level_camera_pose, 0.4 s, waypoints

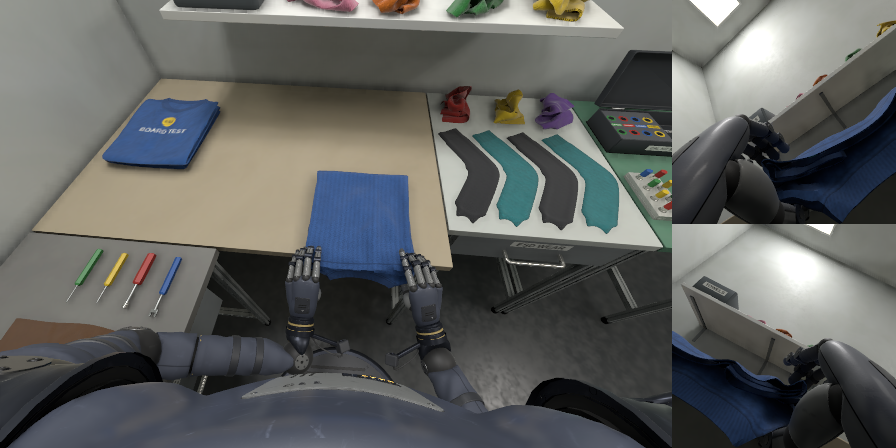R 163 596 254, -22 23 95, -6 -97 23, 70, tips 15 8 125, 21 103 125, 4 82 126, -12 81 122, -27 80 109. L -50 597 274, 10 24 97, -3 97 -24, 58, tips 15 -10 125, 21 -84 126, 4 -82 126, -12 -81 121, -27 -83 109. Base. Head 3 57. Camera 600, 0 84 54, 100 0 0
R541649314478523595494403523070t500500500i500500500m500500500r500500500l500500500 L488649319510524597497597476058t500500500i500500500m500500500r500500500l500500500 B500500500 E500500

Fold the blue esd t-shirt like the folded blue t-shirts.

R541649313478523595494403522061t500506500i501500500m500492500r500492500l500494500 L488649318510524597497597476045t500494500i500508500m500509500r500508500l500510500
